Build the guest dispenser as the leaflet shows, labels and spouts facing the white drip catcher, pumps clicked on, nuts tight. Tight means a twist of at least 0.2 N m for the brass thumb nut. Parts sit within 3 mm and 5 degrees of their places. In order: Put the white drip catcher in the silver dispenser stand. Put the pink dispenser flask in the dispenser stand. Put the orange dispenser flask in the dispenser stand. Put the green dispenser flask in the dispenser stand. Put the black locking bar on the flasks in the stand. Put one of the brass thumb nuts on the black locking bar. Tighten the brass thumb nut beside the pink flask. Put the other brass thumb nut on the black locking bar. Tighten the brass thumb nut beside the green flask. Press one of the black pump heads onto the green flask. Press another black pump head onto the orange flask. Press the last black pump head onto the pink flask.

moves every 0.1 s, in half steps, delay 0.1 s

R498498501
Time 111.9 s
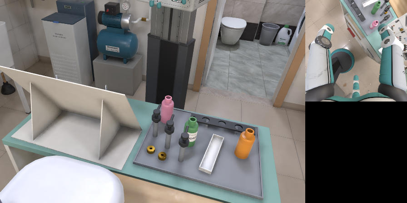C537 R525561502520591464407529521158t500410647i585472647m553573647r447573647l415472647e520451611

B502503500
B509510500
B517520500
B525530500
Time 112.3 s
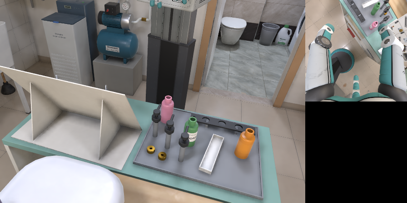C537 R525560500520591463407529521158t500410647i585472647m553573647r447573647l415472647e521451609

B532539500
R502502495 B537545500
B540548500
B541549500
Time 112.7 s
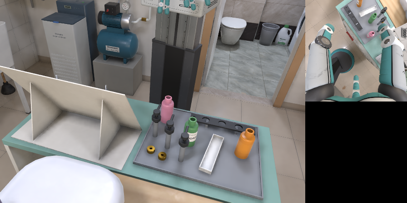C537 R533561478520591464407529521158t500410647i585472647m553573647r447573647l415472647e528451590

B540548500
B537545500
B533539500
B527532500
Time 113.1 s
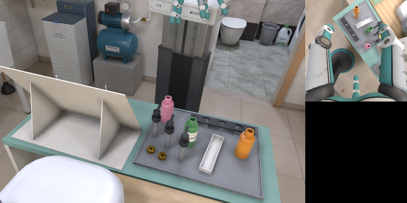C537 R543561451520591464407529521158t500410647i585472647m553573647r447573647l415472647e539451561

B519523500
B510512500
hold
hold
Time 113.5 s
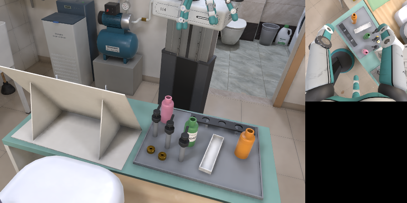C537 R546561443520591464407529521158t500410647i585472647m553573647r447573647l415472647e542451554

hold
hold
hold
hold
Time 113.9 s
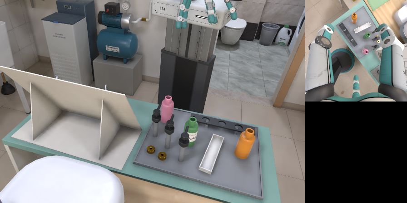C537 R545561444520591464407529521158t500410647i585472647m553573647r447573647l415472647e541451553

hold
hold
R502496481498504501500t500503500i497501500m498497500r502497500l503501500
R507494456496508505500t500507500i493502500m496494500r504494500l507502500
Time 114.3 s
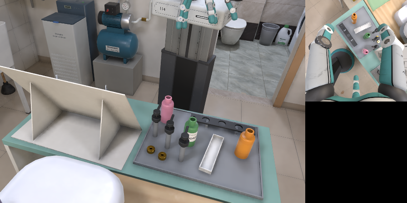C537 R546561444520591464407529522158t500410647i585472647m553573647r447573647l415472647e541451553

R515494425494514505500t500510500i491503500m495492500r505492500l509503500
R525490404489516505500t500510500i491503500m494492500r506492500l509503500
R536488396486516503500t500508500i491503500m494492500r506492500l509503500
R547488399483514502500t500506500i490503500m494492500r506492500l510503500
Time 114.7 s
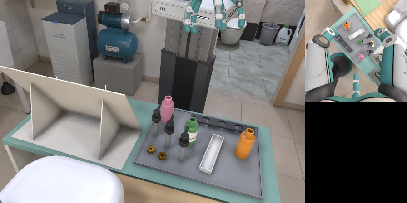C537 R550559426512590457408527529139t500422647i574476647m546563647r454563647l426476647e540450542

R554488412483512498500t500505500i496501500m498497500r502497500l504501500
R555490427484508495500t500505500i496501500m498497500r502497500l504501500
R543492448487506496500t500499500i494502500m496495500r504495500l506502500
R529494469492504497500t500511501i476508499m485480499r515480499l524508499
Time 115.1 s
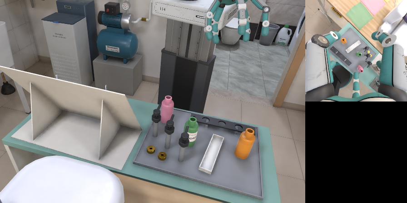C537 R562557407510584446411532534124t500429647i566478647m541556647r459556647l434478647e542450526

R513494486495502498500t500499500i500500499m500500499r500500499l500500499
Rt500501499
Ri511497500r493509500l489497500
Rm503504500r497504500
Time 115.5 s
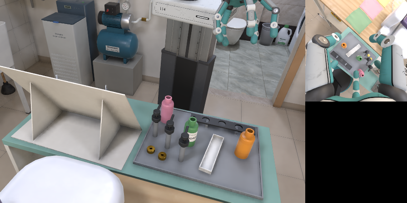C537 R564557405510583445412533534118t500431647i563479646m539554646r461554646l437479646e542451524

hold
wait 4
R496496506
hold
hold
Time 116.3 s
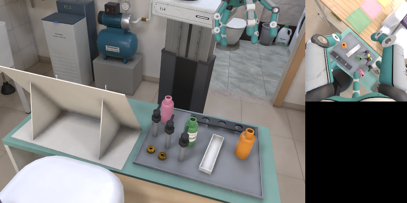C537 R564557405510583445412533534122t500431646i565479647m541556647r460555647l435479647e542451525

hold
hold
R499504503
R499514503e499516498
R497526504e500530500
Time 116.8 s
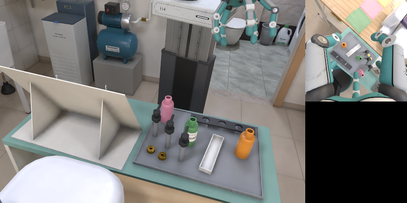C537 R564557405510583445412533534122t500431646i565479647m541556647r460555647l435479647e542451525

R497536504e500540500
R498544501e500542496
R498550501e501544493
R499548503e502544495
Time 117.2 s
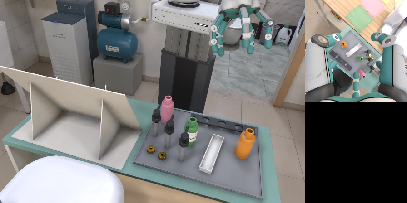C537 R564566405510583445412533534122t500431646i565479647m541556647r460555647l435479647e542458525

R499542503e499542498
R499540503e500542500
R497540504e500542500
R497538504e500542500
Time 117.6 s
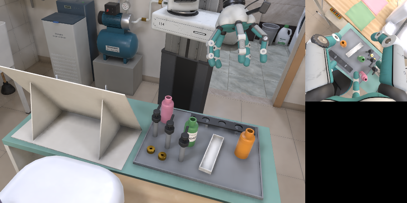C537 R564578405510583445412533534122t500431646i565479647m541556647r460555647l435479647e542470524

R498538501e500542500
R498540501e501544497
R499538503e500542500
R499538503e500542500
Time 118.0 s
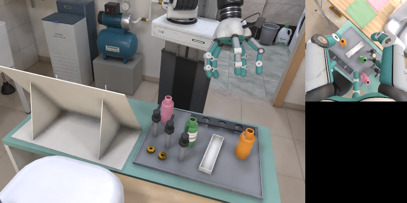C537 R564585405510583445412533534122t500431646i565479647m541556647r460555647l435479647e542476524

R499538503e500542500
R499542503e501542497
R499540503e499542498
R497538504e500542500
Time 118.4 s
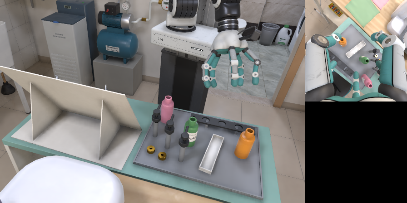C537 R564594405510583445412533534122t500431646i565479647m541556647r460555647l435479647e542485524

R496536502e500542500
R498538501e499542498
R499538503e500542500
R499528503e498542505
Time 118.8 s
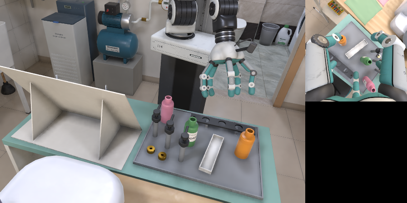C537 R564603405510583445412533534122t500431646i565479647m541556647r460555647l435479647e542494524

R499516503e498528505
hold
hold
hold
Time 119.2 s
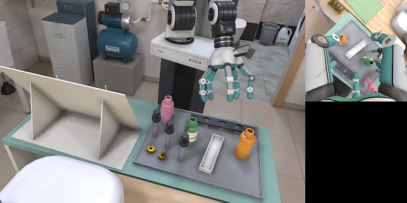C537 R564606405510583444412533534122t500431646i565479647m541556647r460556647l435479647e542500525

hold
hold
R496516484t500499500i501499500m500501500r499501500l499499500
R493536465t500495500i504498500m502503500r497504500l496498500
R493560452507500501500t500492500i507498500m504506500r496506500l493498500
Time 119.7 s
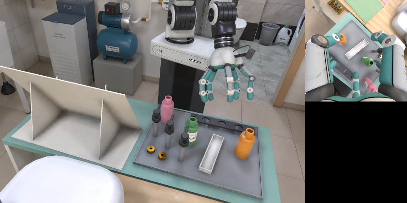C537 R564607404510583444412533534122t500431646i566479647m541556647r459556647l434479647e543500523

R494568449517500502500t500494500i506498500l494498500
R496566457537500506500
R496554466552500509500
R496548471559502510500
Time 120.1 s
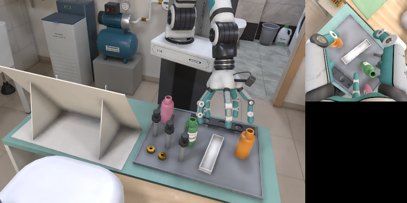C537 R563621394508590457411526538136t500424647i572476647m544561647r456561647l428476647e545506504

R496548475556502509500
R496550484543500505500
R497550490526500502500
R499542498512500501500
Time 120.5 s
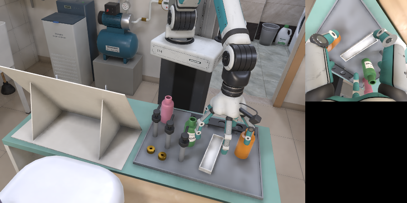C537 R562632389501600495410503544136t500424647i572476647m544562647r455561647l428476647e548520481

R499532503503500501500
R499516503
hold
hold
